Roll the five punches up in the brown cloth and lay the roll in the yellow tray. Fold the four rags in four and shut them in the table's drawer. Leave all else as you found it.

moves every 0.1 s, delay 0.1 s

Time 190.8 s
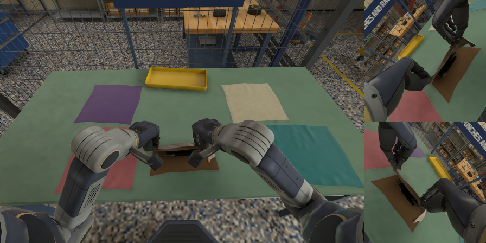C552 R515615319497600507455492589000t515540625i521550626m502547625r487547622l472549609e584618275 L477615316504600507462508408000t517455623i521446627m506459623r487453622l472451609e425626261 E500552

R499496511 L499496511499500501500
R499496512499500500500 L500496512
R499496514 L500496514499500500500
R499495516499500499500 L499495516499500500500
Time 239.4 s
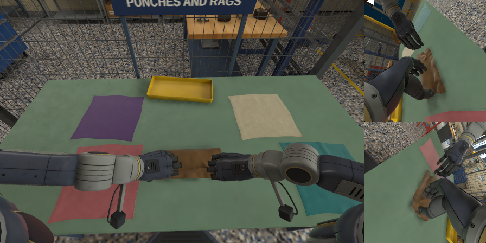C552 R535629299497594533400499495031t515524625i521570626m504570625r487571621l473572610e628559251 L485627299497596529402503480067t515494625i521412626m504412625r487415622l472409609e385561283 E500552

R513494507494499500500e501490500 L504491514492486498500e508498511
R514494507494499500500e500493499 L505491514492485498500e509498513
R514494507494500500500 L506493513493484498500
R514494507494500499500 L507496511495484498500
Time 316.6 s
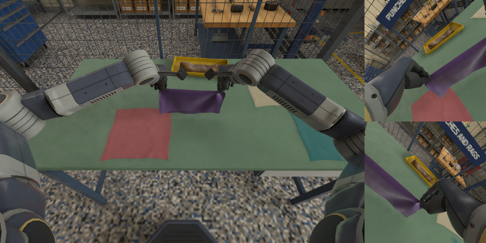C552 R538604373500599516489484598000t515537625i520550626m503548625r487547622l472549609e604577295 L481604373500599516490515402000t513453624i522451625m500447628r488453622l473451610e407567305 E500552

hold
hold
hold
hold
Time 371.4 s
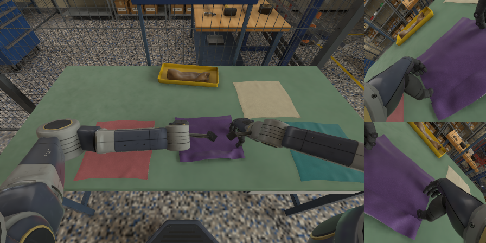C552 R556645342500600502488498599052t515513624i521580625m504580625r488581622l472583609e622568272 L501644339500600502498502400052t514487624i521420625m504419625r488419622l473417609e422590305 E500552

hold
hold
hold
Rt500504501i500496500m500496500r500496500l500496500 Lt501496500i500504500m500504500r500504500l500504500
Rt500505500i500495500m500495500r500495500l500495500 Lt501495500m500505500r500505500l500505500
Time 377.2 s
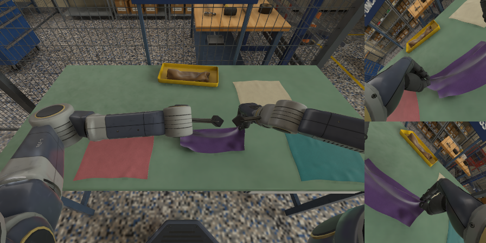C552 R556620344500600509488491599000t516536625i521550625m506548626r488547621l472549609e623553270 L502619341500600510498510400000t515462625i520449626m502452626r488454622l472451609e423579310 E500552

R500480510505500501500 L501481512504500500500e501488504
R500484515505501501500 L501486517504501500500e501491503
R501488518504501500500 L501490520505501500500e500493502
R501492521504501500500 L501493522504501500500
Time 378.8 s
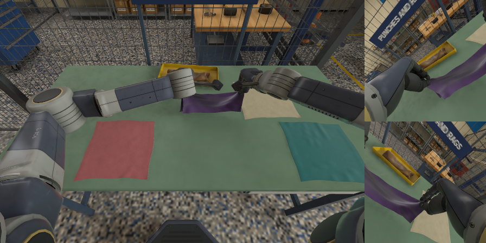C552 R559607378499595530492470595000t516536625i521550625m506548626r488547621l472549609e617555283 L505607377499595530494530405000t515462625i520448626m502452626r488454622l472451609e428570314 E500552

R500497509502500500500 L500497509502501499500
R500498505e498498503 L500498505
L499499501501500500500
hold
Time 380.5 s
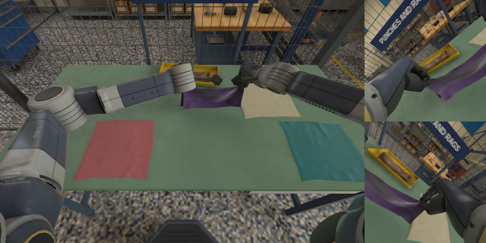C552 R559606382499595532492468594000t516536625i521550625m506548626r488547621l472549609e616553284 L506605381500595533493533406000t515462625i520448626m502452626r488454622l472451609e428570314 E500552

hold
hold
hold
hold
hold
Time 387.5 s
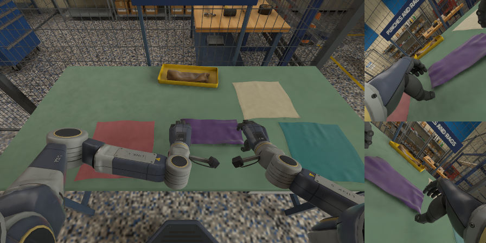C552 R558632337499594535493465593060t515505624i521580626m504580625r488581622l472583609e623584246 L500631336500594535494535407057t515491625i521420625m504420625r487419622l472418609e421594303 E500552

R485478498484500499500t500510500 L483478498484500500500
R485481497485500500500e502461544 L485481498486500500500
R489486497490500500500t500502500 L489487498490500500500
R495493498495500500500
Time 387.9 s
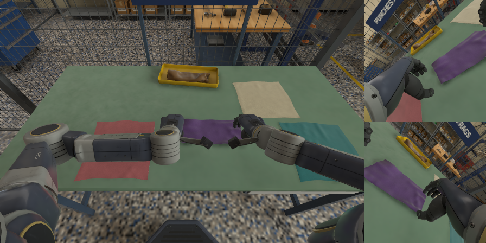C552 R553625335500598518493482598053t515512624i521580626m504581625r488581622l472583609e625569263 L495625335500598518493518402052t515487625i521420625m504420625r487419622l472418609e416590302 E500552

L499498499
hold
hold
L499500499500500500500
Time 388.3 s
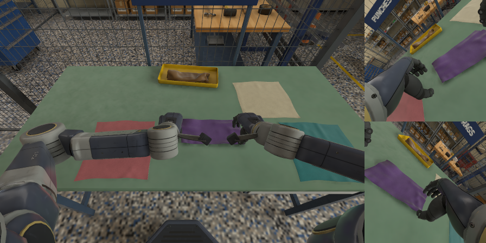C552 R553625335500599517493483598053t515513624i521580626m504581625r488581622l472583609e625568264 L495625335500598518493518402052t515487625i521420625m504420625r487419622l472418609e415589302 E500552

hold
B494505500
B483515500
R497498496501500500500 B472525500
B464532499
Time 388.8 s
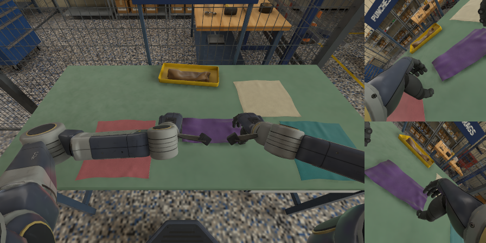C552 R552626334500599516493484598053t515513624i521580626m504581625r488581622l472583609e621568260 L494625334499599517493517402052t515487625i521420625m504420625r487419622l472418609e411589298 E500552

B459536499
B458537500
R502501502 B461535500
B467530500
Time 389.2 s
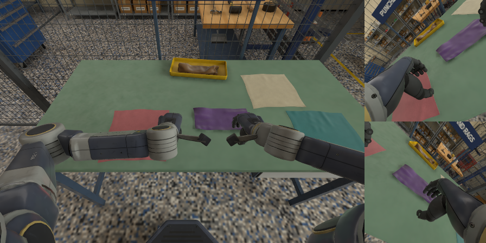C552 R553625335500598518493482598053t515513624i521580626m504581625r488581622l472583609e624568263 L495625335500598518493518402052t515487625i521420625m504420625r487419622l472418609e414590301 E500552

B476522500
B487512500
hold
hold
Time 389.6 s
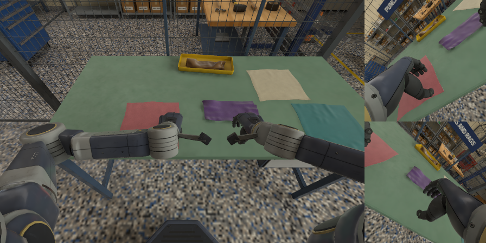C551 R553625336500598518493482598053t515513624i521580626m504581625r488581622l472583609e626568265 L496625336500598518493518402052t515487625i521420625m504420625r487419622l472418609e416590303 E500552

hold
hold
hold
hold
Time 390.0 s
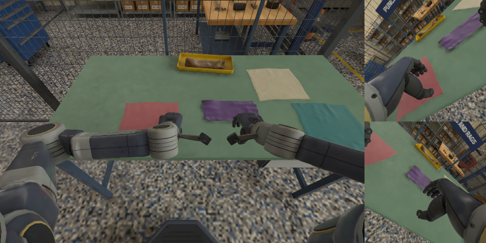C552 R553625335500598517493483598053t515513624i521580626m504581625r488581622l472583609e624568263 L495625335500598517493517402052t515487625i521420625m504420625r487419622l472418609e415589301 E500552

hold
hold
R491500504 L491499504
R480499508499500500500 L481499508499500500500
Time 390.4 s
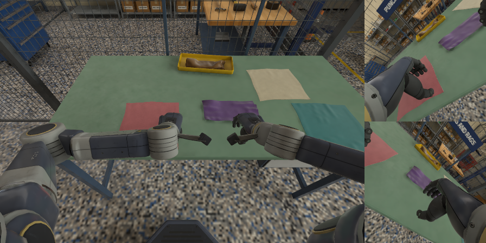C552 R551625336500598517493483598053t515513624i521580626m504581625r488581622l472583609e624569266 L494625336500598518493518402052t515487625i521420625m504420625r487419622l472418609e413589301 E500552

R470498512498500500500 L471499512498500500500
R464498515498500500500e477505546 L465498515498500500500e469491482
R461498517498500500500e472503548 L463498517498500500500e468489480
R461498518498500499500e469503545 L462498518497500500500e470490478
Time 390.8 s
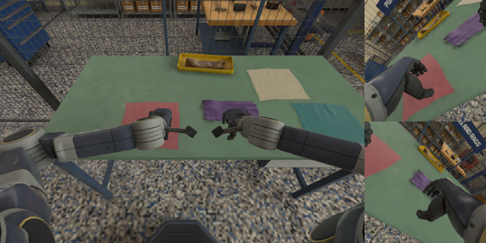C552 R540625341500599515493485599053t515513624i521580626m504581625r488581622l472583609e615571284 L482625341500599515493515401052t515487625i521420625m504420625r487419622l472418609e401586293 E500552

R461498517497500500500e466503541 L462498518497500500500e473491478
R461499517e465502537 L462499517498500500500e476491478
R461500517498500500500 L462500517498500500500e479491479
R461501517498500500500 L461501517498500500500e483492480
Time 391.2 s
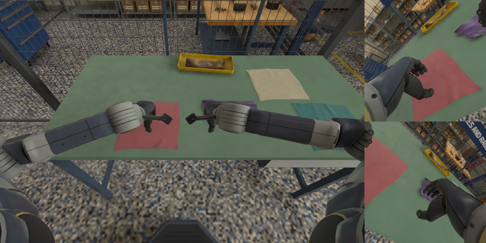C552 R520625350500600510493490599053t515513624i521580626m504581625r488581622l472583609e599572301 L464624350500599510493510401052t515487625i521420625m504420625r487419622l472418609e391582284 E500552

R461503517498500500500 L462503517497500500500e485493482
R461504516498500500500 L462504516497499500500e488492485
R462504516497499500500 L463504516498499500500
R465504515 L466504515498500500500
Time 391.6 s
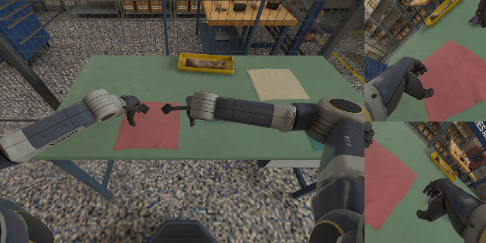C552 R503626358500600505492495600053t515513624i521580626m504581625r488581622l472583609e582573311 L447627357500600506494506400052t515487625i521420625m504420625r487419622l472418609e385579276 E500552

R471503512499500501500 L471503512498500500500
R478502509499500501500 L478501509
R489501504 L489500505500500500500
hold
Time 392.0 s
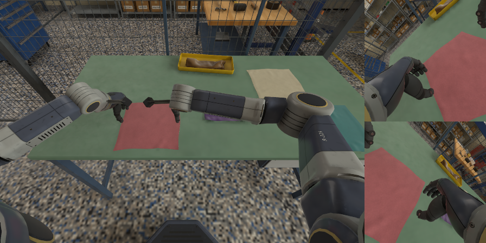C552 R493628362500600503492497600053t515513624i521580626m504581625r488581622l472583609e573574314 L437628362500600503494503400052t515487625i521420625m504420625r487419622l472418609e384578273 E500552

R501499499
hold
hold
hold
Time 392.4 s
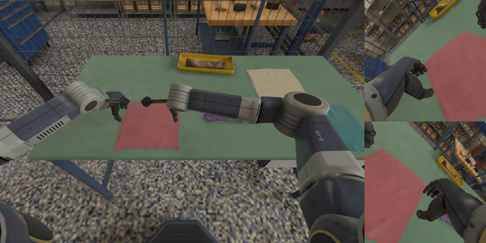C552 R493628362500600503492497600053t515513624i521580626m504581625r488581622l472583609e572574314 L437628362500600504494504400052t515487625i521420625m504420625r487419622l472418609e383578273 E500552

R502499499 L501500499
L502500498
hold
hold
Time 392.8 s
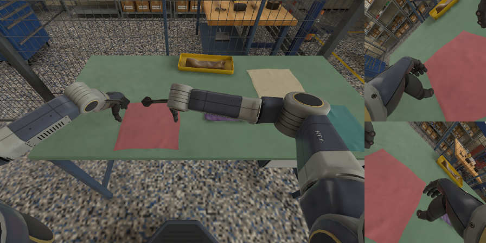C552 R493628362500600504492496600053t515513624i521580626m504581625r488581622l472583609e573574314 L437628362500600504494504400052t515487625i521420625m504420625r487419622l472418609e384578273 E500552

hold
R499508501499500500500e496500501 L500508500499500500500e501500503
R497517503 L499517501499499500500
R497523503499499500500 L498522502499499500500
R498524502 L499524501
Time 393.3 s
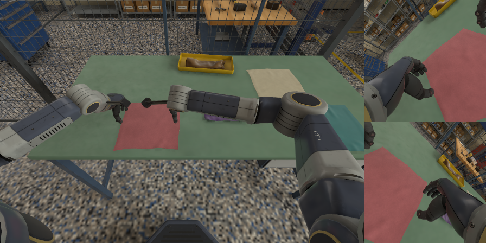C552 R492633363500600502492498600053t515513624i521580626m504581625r488581622l472583609e571576314 L437633362500600502495502400052t515487625i521420625m504420625r487419622l472418609e384580274 E500552

R500523500 L500522500
R501520499500500500500 L501519498
R501511499e497503500 L501511498
Le501499503
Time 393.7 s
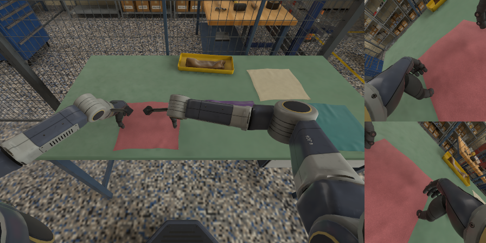C552 R492642363500600501491499600053t515513624i521580626m504581625r488581622l472583609e570580313 L436642362500600502494502400052t515487625i521420625m504420625r487419622l472418609e386585273 E500552

R501499499
hold
hold
hold
hold
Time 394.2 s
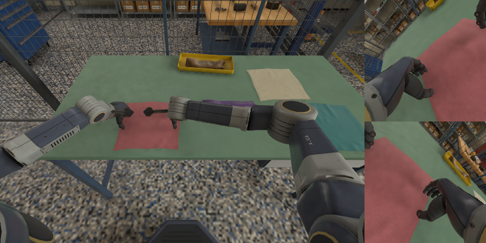C552 R492642364500600502491498600053t515513624i521580626m504581625r488581622l472583609e570580313 L436642362500600502495502400052t515487625i521420625m504420625r487419622l472418609e386584273 E500552

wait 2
R501502499 L501501499
R501504499 L501503499
R501505499 L501505499
R500505499 L501506499
R500505499 L501505499
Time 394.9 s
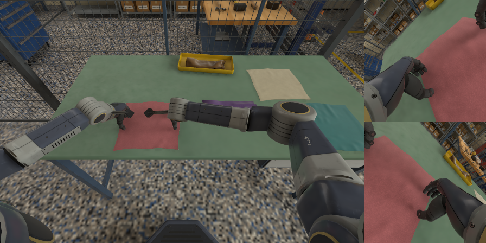C552 R492645363500600502491498600053t515513624i521580626m504581625r488581622l472583609e569581313 L436645362500600502495502400052t515487625i521420625m504420625r487419622l472418609e386585273 E500552

R501505499 L501504499
L501502499
Rt500501500
hold
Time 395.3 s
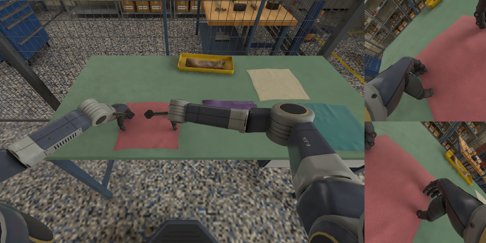C552 R491645364500600501491499600052t515513624i521580626m504581625r488581622l472583609e569582313 L436646363500600502495502400052t515487624i521420625m504420625r487419622l472418609e386586273 E500552

hold
Rt500505501i500496500m500496500r500496500l500497500 Lt500496500i500504500m500504500r500504500l500503500
Ri500495500m500495500r500495500l500496500 Li500505500m500505500r500505500l500504500
Rt500505500i500495500r500495500l500496500 Lm500505500r500505500l500504500
Rt500505500i500495500m500495500r500495500l500496500 Lt500496500i500504500m500505500r500505500l500504500
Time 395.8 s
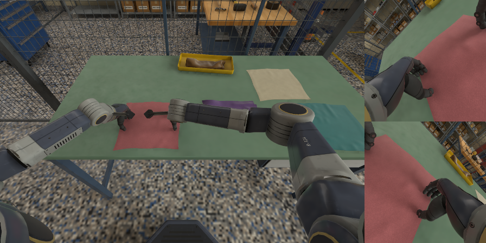C552 R491645364500600501491499600047t515515625i521576626m504577625r488577622l472580609e569582313 L436646363500600502495502400046t514485624i521424625m504424625r487423622l472421609e386586273 E500552

Rt500505500i500494500m500495500r500495500l500496500 Lt501496500i500504500m500505500r500505500l500504500
Rt500505500i500494500m500495500r500495500l500496500 Lt501495500i500504500m500505500r500506500l500504500
Rt500505500i500494500m500495500r500495500l500496500 Lt501495500i500504500m500505500r500506500l500504500
Rt500506500i500494500m500495500r500495500l500495500 Lt500495500i500504500m500505500r500506500l500505500
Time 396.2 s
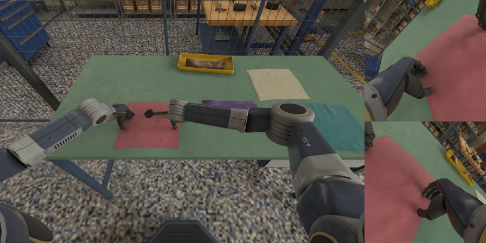C552 R491645364500600501491499600037t515518625i521570626m504571625r488571622l472575609e569582313 L436646363500600502495502400038t515482624i521428625m504430625r487429622l472425609e386586274 E500552

Ri500494500m500495500r500495500l500495500 Lt500495500i500504500m500505500r500506500l500505500
Rt500506500i500494500m500495500r500495500l500495500 Lt500495500i500504500m500505500r500506500l500505500
Rt500506500i500494500m500495500r500495500l500495500 Lt500495500i500504500m500505500r500506500l501505500
Rt500506499i500494499m500495500r500495500l501494500 Lt500495500i500504500m500505500r500506500l501506500
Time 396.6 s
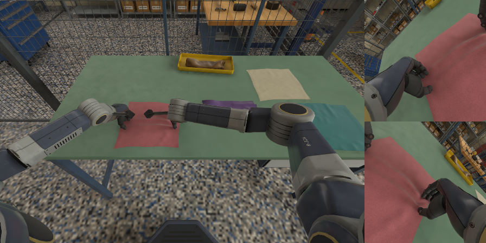C552 R491645364500600501491499600027t515522625i521563626m504565625r488565622l472569609e569581313 L436646363500600502495502400027t515477624i521433625m504436625r487437622l472432609e386586274 E500552

Rt500507499i500493499m500495500r500495500l501494500 Lt500495500i500504500m500505500r500506500l500506500
Rt500506500i500494500m500495500r500495500l500494500 Lt500495500i500504500m500505500r500506500l500505500
Rm500495500r500495500l500495500 Lt500494500i500504500m500505500r500506500l500506500
Rt501504500i500495500m500495500r500495500l500494500 Lt501494500i500504500m500505500r500506500l500506500
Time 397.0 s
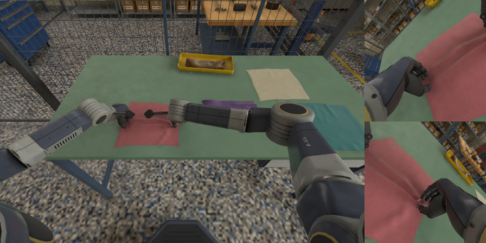C552 R491645364500600502491498600013t514528625i521555626m504558625r488558622l472560609e569582313 L436646363500600502495502400015t515471625i521439625m504443625r487445622l472440610e386586273 E500552

Rt501506500i500493499m500495500r500494500l500494500 Lt500494500i500504500m500505500r500506500l500506500
Rt501507500m500495500r500494500l500494500 Lt500494500i500504500m500505500r500506499l500506500
Rt501506500i500494498m500495500r500494500l500494500 Lt500494500i500505500m500506500l500506500
Rt500506500m500495500r500495500l500494500 Lt500494500i500505500m500506500l500506500
